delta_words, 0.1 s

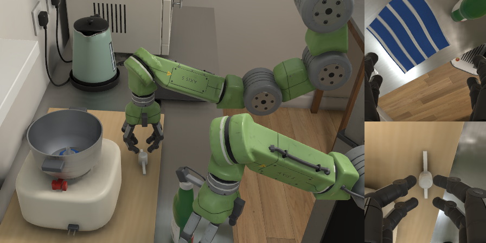R -64 842 965, 0 100 -1, 99 0 16, 22, tips 19 -19 147, 18 19 146, -18 19 146, -18 -19 147. L 89 727 563, -9 100 -2, 56 7 82, 126, tips 18 74 147, 18 -74 147, -18 -74 147, -18 74 147. Base. Camera 925, 3 62 79, 100 -6 0

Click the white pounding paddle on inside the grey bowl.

R down 3 near 1 open 1t500500500i500500500m500500500r500500500 L right 0 B500500500
